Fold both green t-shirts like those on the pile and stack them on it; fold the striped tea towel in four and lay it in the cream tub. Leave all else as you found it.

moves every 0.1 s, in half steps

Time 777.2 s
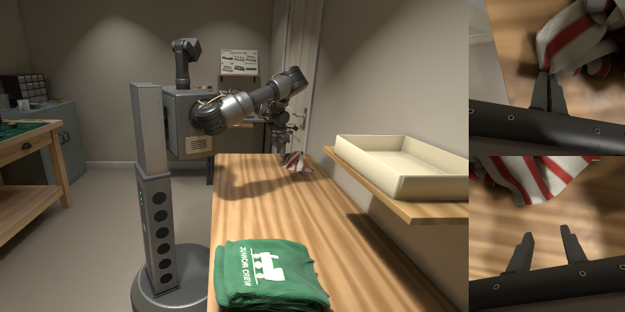C519 R568616589511599510538505408040e562514529 L581637640528596491470500405002e502548643

L502504502
hold
hold
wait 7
R507508512500502502500 L500500502
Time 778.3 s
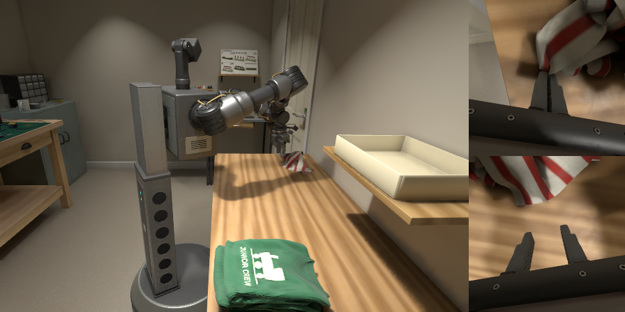C519 R568615589511599510538505408040e562514529 L581637640528596491470499405002e502548643

R513516525498506504500 L500494504502498498500
R516522535498508504500 L500488508
R514520535496508504500 L497482510
R512520533498508504500 L493480510
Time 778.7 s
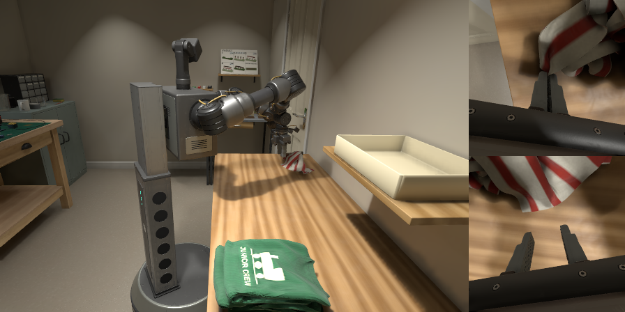C519 R571619594509599508534505406040e561518535 L581636642528596492471501404002e501546644

R512520533498508504500e494540532 L493480510
R514524531498506502500e494542530 L493482512498502502500
R514524533 L493482512494506502500
R516524531 L493480518490508503500
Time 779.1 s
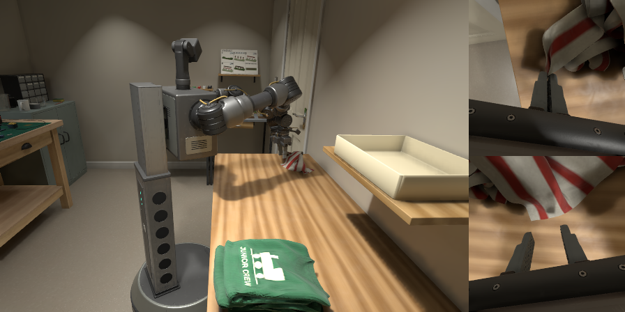C519 R573623600507600506531504405040e559525541 L580632643528596490469499405002e500544647

R512524533 L489478519490510503500
R514524531 L487476523490510503500
R512524529 L487478521490510503500
R511516521 L491486516
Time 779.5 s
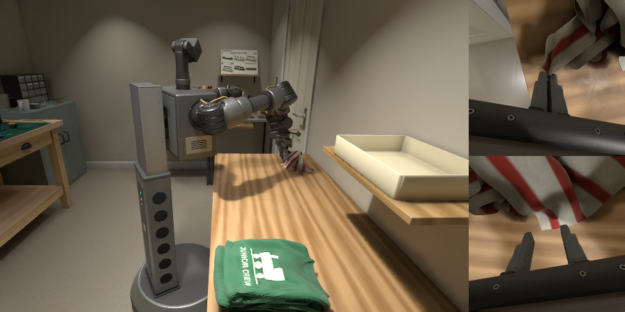C519 R576627606507600506531504405040e556531547 L577628647525595482464492407002e499542649

hold
hold
hold
hold
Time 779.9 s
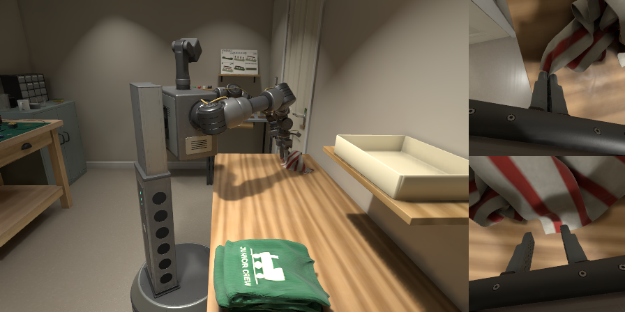C519 R576628607507600506531504405040e555532549 L577627648524595481463491408002e499542649

hold
R498510500
R496520498
R496528496500502502500
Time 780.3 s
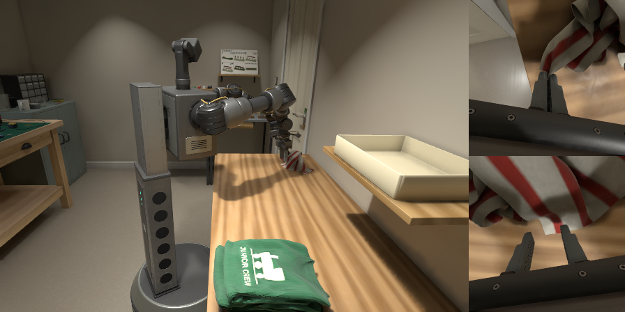C519 R576630607508600506531504405040e555533549 L577627648524595481463491408002e499542649

R498528498
R498528498
R496526500
R498518500
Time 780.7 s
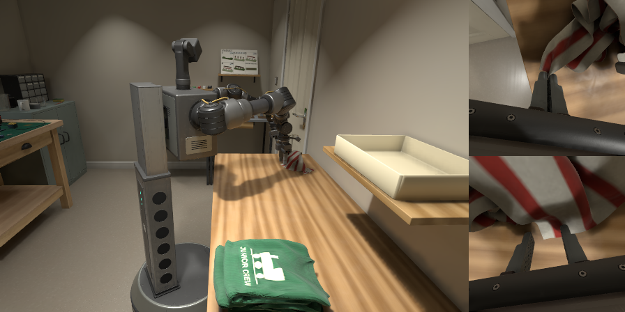C519 R576635607507600506530504405040e556537549 L577627648524595481463491408002e499542649

hold
hold
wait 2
R500502500
R500504500
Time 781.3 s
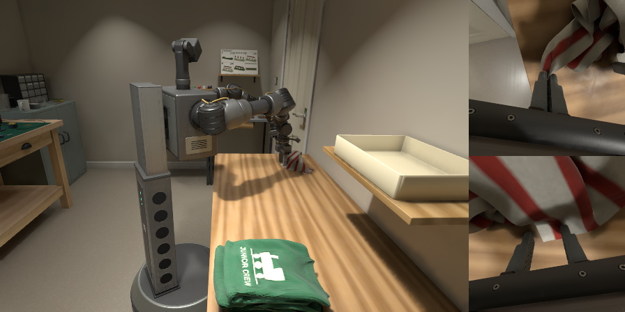C519 R576636607507600506530504405040e556538549 L577627648524595481463491408002e499542649

R500508500
R500508500
hold
R500508500498500500495
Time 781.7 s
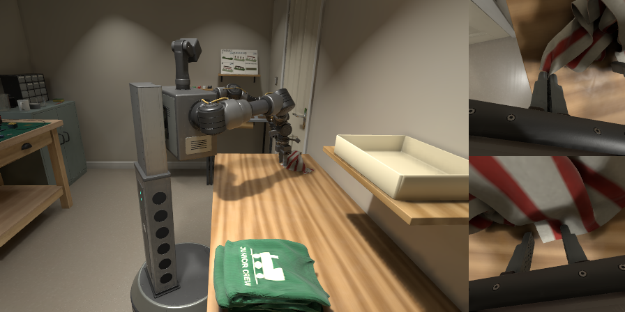C519 R576637607507600506530504405040e555538550 L577627648524595481463491408002e499542649

R500510498492500498500
R500510496488500495490
R500508496490500495500
R500506496494500498495
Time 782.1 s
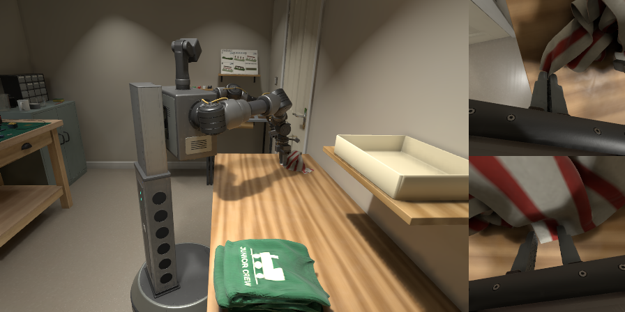C519 R576637606509600500530497405030e552539553 L577627648524595481463491408002e499542649

R502506494
R502506492498500500495
R503506490
R502506492498500500496
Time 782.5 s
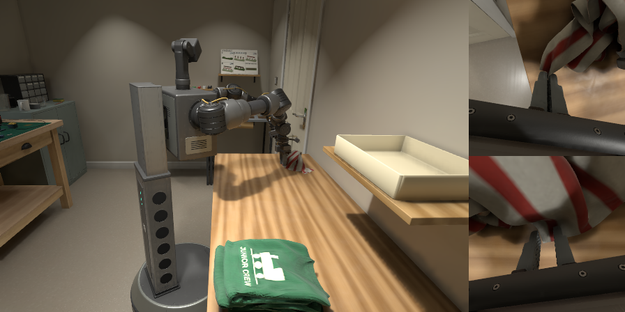C519 R576637606510600499530496405021e552539554 L577627648524595481463491408002e499542649

R502506492
R502508492498500500495
R503506490496500500500
R502506492496500500497
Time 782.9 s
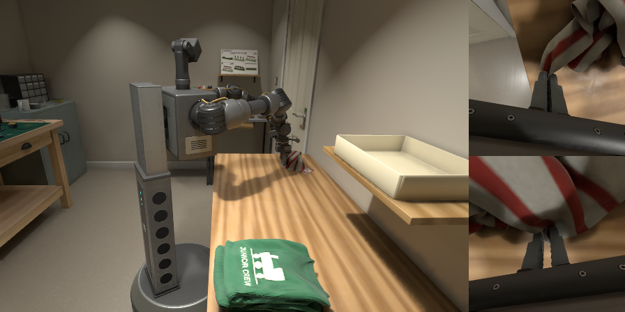C519 R576637605510600498530495405011e552539554 L577627648524595481463491408002e499542649

hold
R502508498500500500497
hold
hold
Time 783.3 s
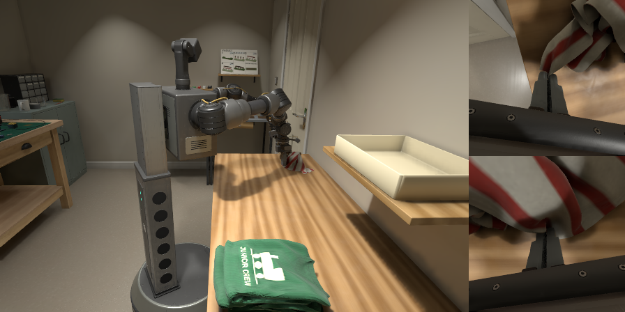C519 R577637604510599496530494405003e552539554 L577627648524595481463491408002e499542649

R500506500
hold
hold
R500508498
hold
R500506498
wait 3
R500508500
hold
hold
R500506500
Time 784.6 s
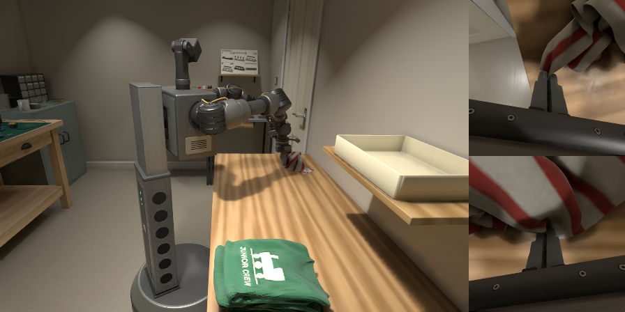C519 R577637604510599496530494405003e552539554 L577627648524595481463491408002e499542649

hold
hold
R500508498
hold
R500506500
hold
hold
R500508498
hold
hold
R500506500
hold
hold
R500508498
hold
hold
R500506500
hold
hold
R500508498
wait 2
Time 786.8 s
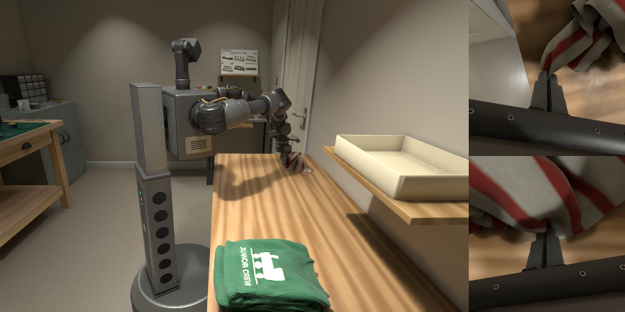C519 R577637604510599497530494405003e552539554 L577627648524595481463491408002e499542649

R500506500
hold
hold
R500508498
hold
hold
R500506500
hold
hold
R500508498
hold
hold
R500506500
hold
hold
R500508498
hold
hold
R500506500
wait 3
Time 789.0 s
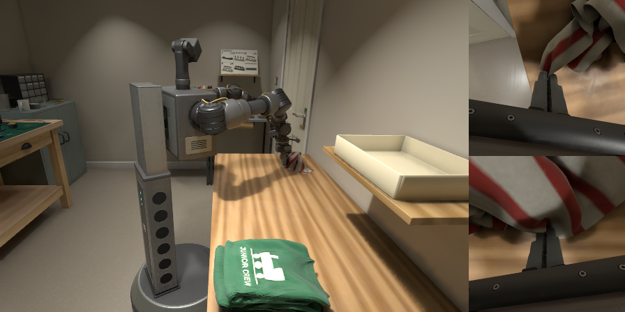C519 R577637604510599496530494405003e552539554 L577627648524595481463491408002e499542649

R500498498502498500500 L500494500498502500500
R500490498504496500500 L500488500498504502500
R500478498506496500500e522488473 L498480502498506502500
R498470498508494502500 L498476500500506502500
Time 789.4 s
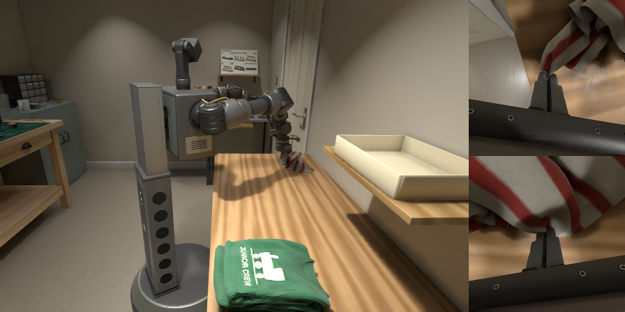C519 R577635604510600499532496405003e554537551 L577625648523595479460489409002e499541649

R496464496508492502500 L496470500502506500500
R496460494506490502500 L496468500502508500500
R494454494504486500500 L492462502504510498500
R497448490504482500500 L490456503506512496500
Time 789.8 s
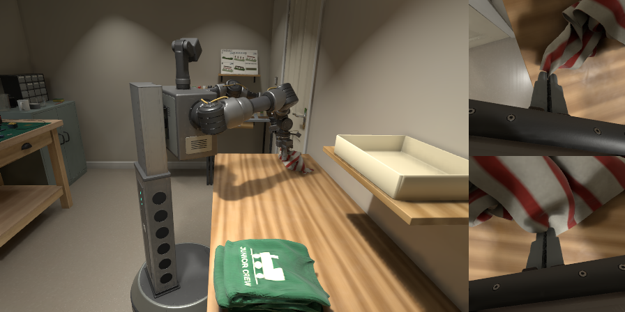C519 R576627602509600504539500408003e558532546 L576619649522595480456491411002e498536649

R495442490504480502500 L488448501508512496500
R495436486504480502500 L486444501508512496500
R495432486504480502500 L482440499508512496500
R495430482504478500500 L480438503508512496500
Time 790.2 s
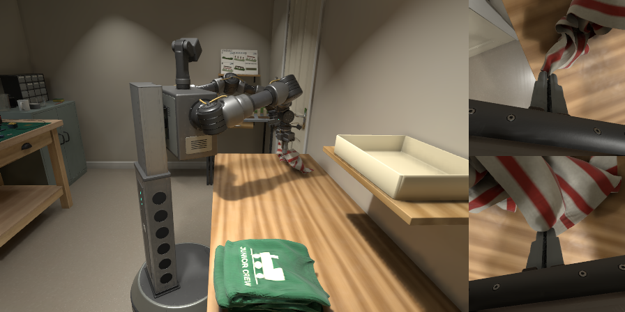C519 R575615600507599507550503414003e559523539 L573608649523596483449497414002e494527652

R493430484502478500500 L478436503508512496500
R491430481502478500500 L478436501508512496500
R491432481500476500500 L478436499510514499500
R491434481498472500500 L478438499510514501500
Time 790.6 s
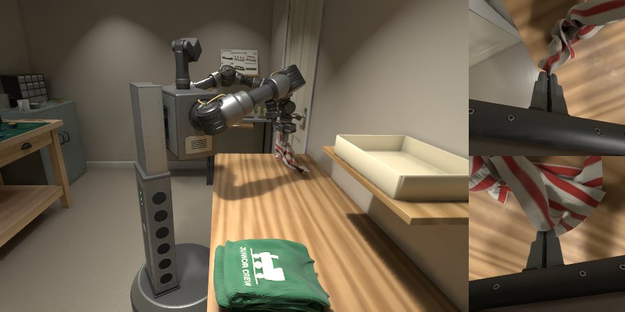C519 R574604597506599509561504421003e560513533 L570598649524596486443503418002e489516655

R491436479496468498500 L476438499510514503500e482456495
R489434477494466496500 L476440499510514503500e482460495
R487434477492466494500 L472438498510514503500
R485432477492464494500 L470438496510514503500
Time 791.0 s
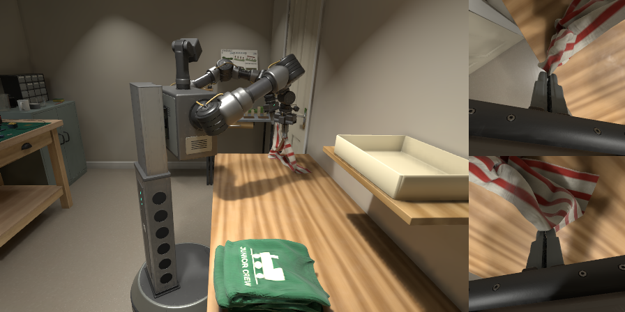C519 R572590593507599507578499438003e556503529 L564585649522597491435508425002e486507653

R485434475492464496500e469440484 L468436494510516503500
R485432473492464496500 L468436492510516505500
R483432473492466496500 L466436492510516505500
R481432473494466496500 L466438492510514505500
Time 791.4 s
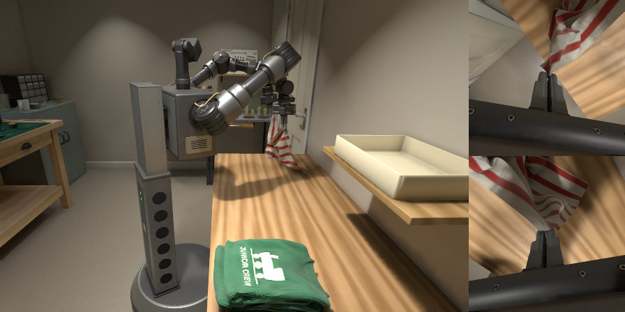C519 R569577588509599504590493458003e551492525 L558573648519598495427511432002e481498651

R481434473494466496500 L464438494510514503500
R483434473494464496500 L464438492508514502500
R483436473494464496500 L465440490508516502500
R484434471496464496500 L463440490506518502500
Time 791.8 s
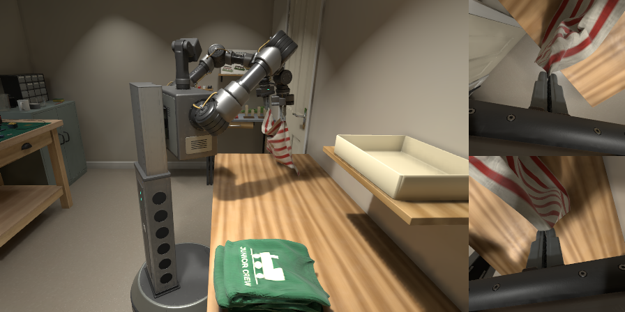C519 R566566583511599503597490477003e545483520 L552563646517598499422513439002e475488648

R482436471498464496500 L461442486504520502500
R480436469500464498500 L459442486502520502500
R478436471500464498500 L457442482502520502500
R478436469502464498500 L457442482502520500500
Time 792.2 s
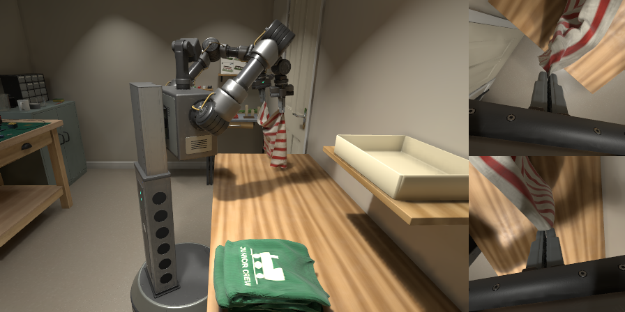C519 R562555578512599506599488500003e540475512 L545552644516599499415514450002e468481646

R478438469502464498500 L455442479502520500500
R478438467500464498500 L453444479502520502500
R478438467500464498500 L451444477502520502500
R478442467500466498500e481482453 L453450477500520502500
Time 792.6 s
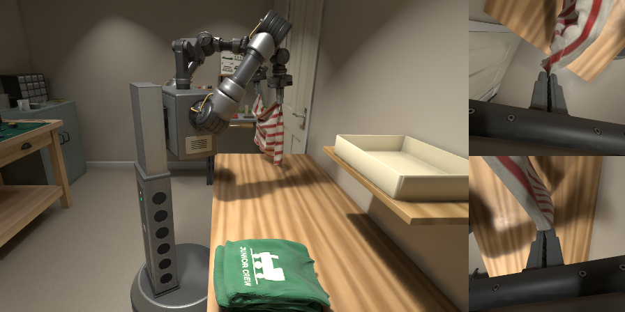C519 R558541571512599510595486526003e534469502 L535540639516599498408514463002e460473644

R485462477500476500500 L469464486
R493484490 L486484493500506502500
hold
hold
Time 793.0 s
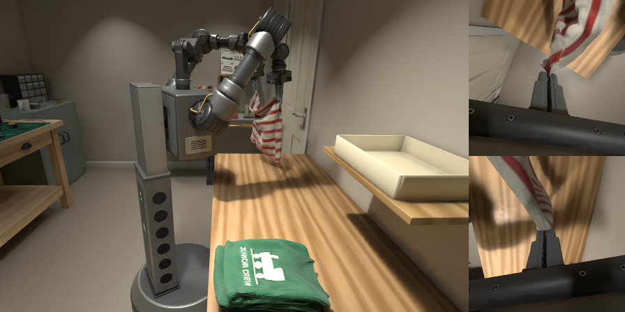C519 R556538569511599511593486534003e533468498 L532537638515599497406513467002e456471643

hold
hold
L496498498
R498498498 L496498498
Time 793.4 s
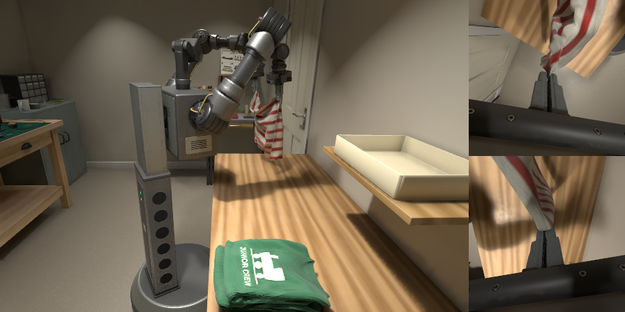C519 R556538569511599511593486533003e533468498 L532537638515599497406513467002e456471643

hold
hold
hold
hold
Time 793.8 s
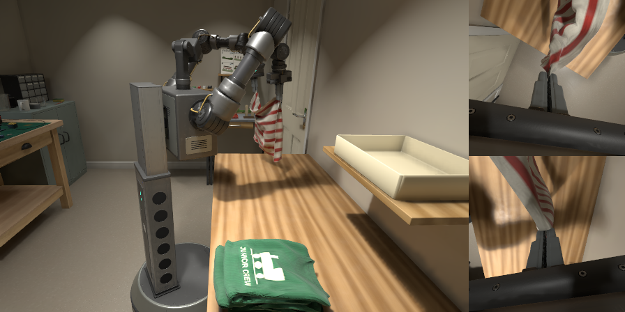C519 R556538569511599511593486533003e533468498 L532537638515599497406513467002e456471643

hold
hold
hold
hold
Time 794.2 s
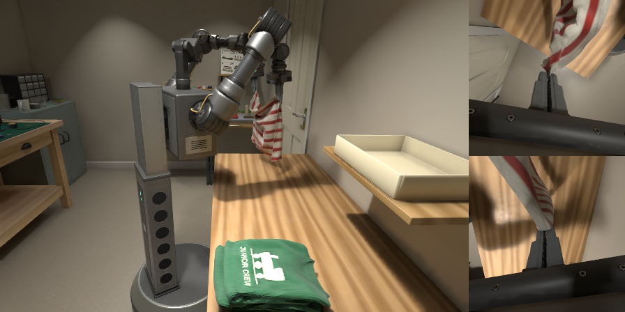C519 R556538569511599511593486533003e533468498 L532537638515599497407513467002e456471643

hold
hold
hold
hold
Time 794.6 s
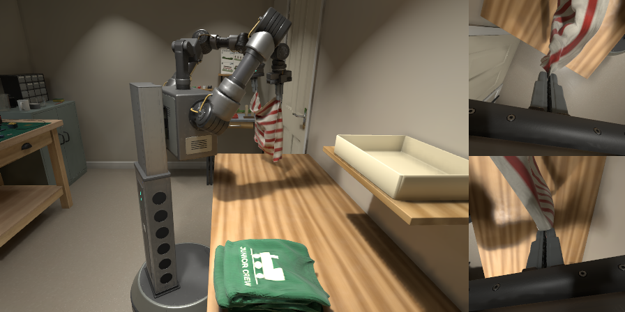C519 R556538569511599511593486533003e533468498 L532537638515599497407513467002e456471643

hold
hold
hold
hold
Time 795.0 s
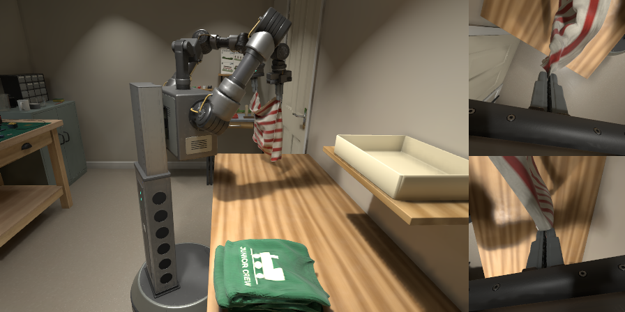C519 R556538569511599511593486533003e533468498 L532537638515599497407513467002e456471643

hold
hold
hold
hold
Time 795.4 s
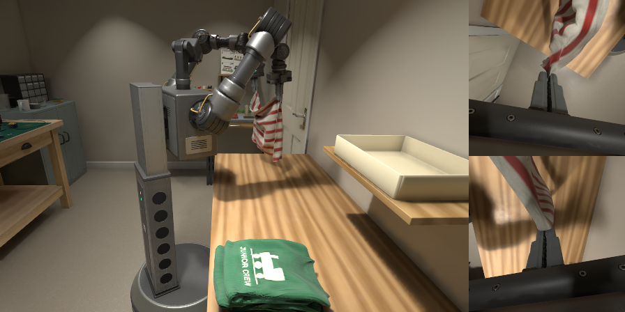C519 R556538569511599511593486533003e533468498 L532537638515599497407513467002e456471643

hold
hold
hold
hold
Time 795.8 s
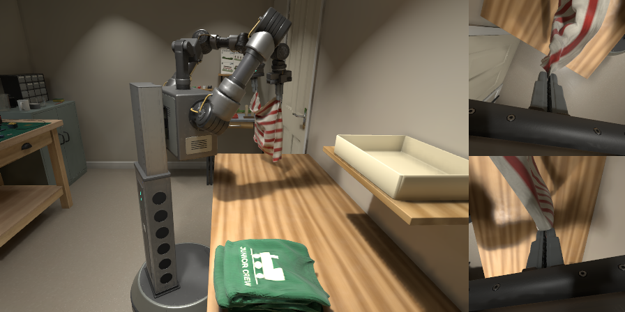C519 R556538569511599511593486533003e533468498 L532537638515599497407513467002e456471643

hold
hold
hold
hold
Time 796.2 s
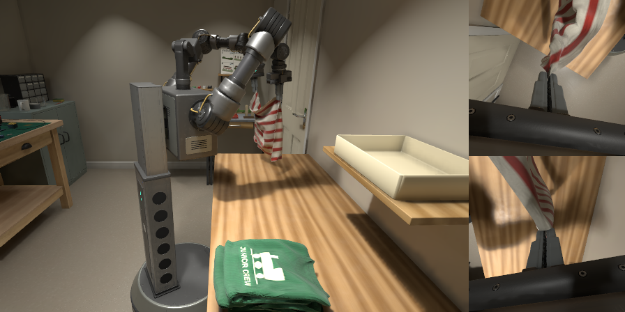C519 R556538569511599511593486533003e533468498 L532537638515599497407513467002e456471643

hold
hold
hold
hold
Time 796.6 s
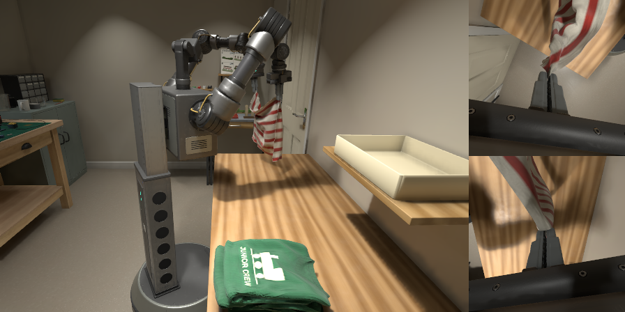C519 R556538569511599511593486533003e533468498 L532537638515599497407513467002e456471643

hold
hold
hold
R499502482500504500500 L510502497502504498500
R498504464498510500500 L520504493502510498500
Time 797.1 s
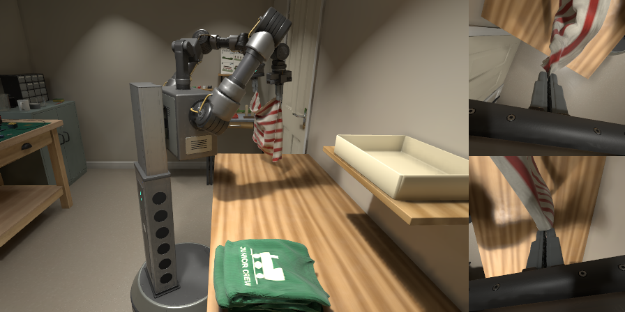C519 R556538567511599510594486532003e533468497 L533537638515599498406514468002e456471643

R497504450498514500500 L527506491504512500500
R497504446498514500500 L527504491504512500500
R497504448498514500500 L527506491504512500500
R497504450496514500500 L526506493504512500500
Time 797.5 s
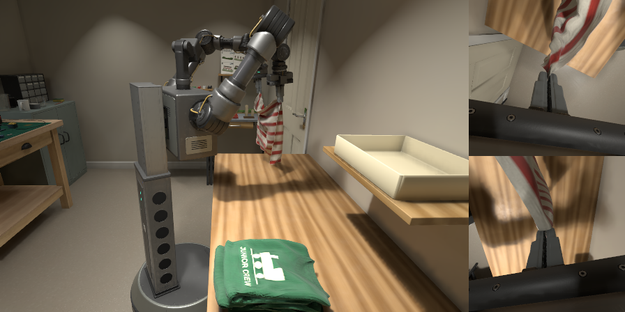C519 R555539557512599508596486524003e534468490 L538538636515599499404514476002e460472639

R497504452496514500500 L526508493504514500500
R497504450496512500500 L526506493502514500500
R497504450498512500500 L527506491502512500500
R497504448498514500500 L527504491504512500500
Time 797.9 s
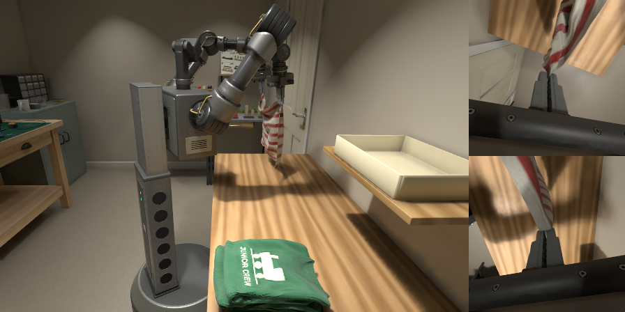C519 R555540548513599505598486516003e534468482 L543539635514599499402514484002e465473636

R497504448496514500500 L526506493504512500500
R497504450496514500500 L526506493504514498500
R497504452496514500500e490498465 L526506493504512500500
R497504454498512500500 L526504495504512498500
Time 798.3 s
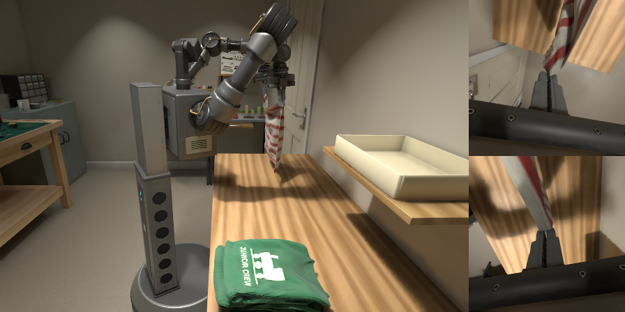C519 R554541539513599502599486507003e533469475 L548541634514599501401514493002e470474631

R498502468498508500500 L516504495502508500500
L508502496
hold
hold
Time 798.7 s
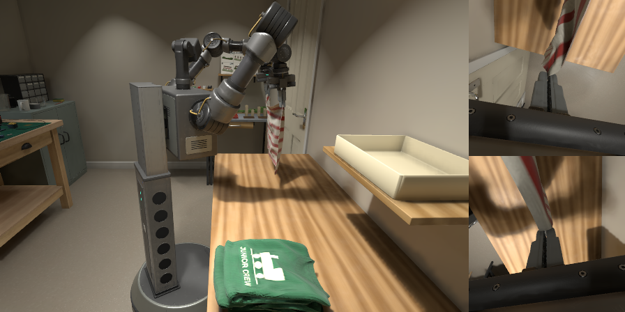C519 R554541536514599501599486505003e532469472 L550541633514599501401514496002e472475630

hold
hold
hold
L500500500
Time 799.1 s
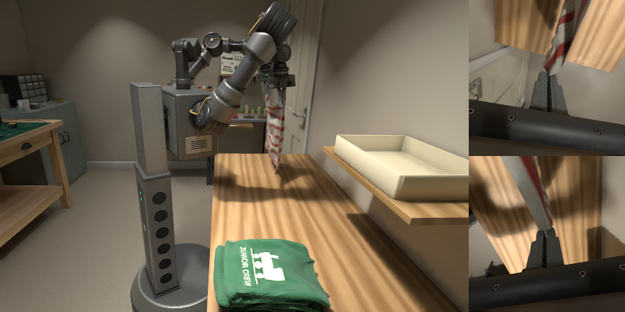C519 R554541536513599501599486505003e532469472 L550541633514599501401514496002e472475630

R500500500
hold
hold
hold
